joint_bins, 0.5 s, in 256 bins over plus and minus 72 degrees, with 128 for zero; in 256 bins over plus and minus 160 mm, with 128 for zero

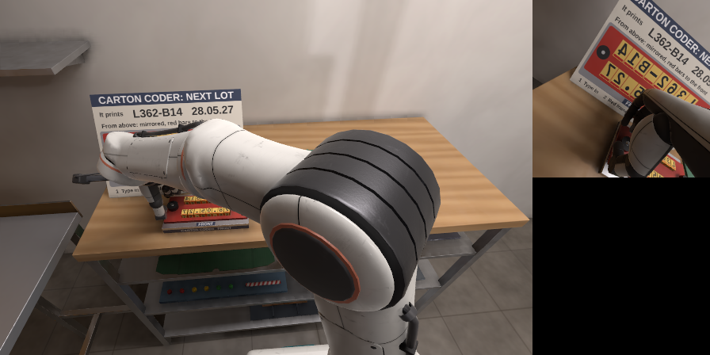R joints -48 13 103 -49 52 55, 522 397 39, -4 1 -100, 100 2 -4, 22, tips 23 35 156, 24 95 157, 9 62 105, -14 57 94, -30 56 84. Torso joints 381. Base. Camera 23 152 593, 73 -5 -68, -7 -100 0

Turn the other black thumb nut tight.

134 120 139 130 122 126 36 128 128 128 128 128 128 128 128 128 128 128 128 128 128 128 128 128 128 128
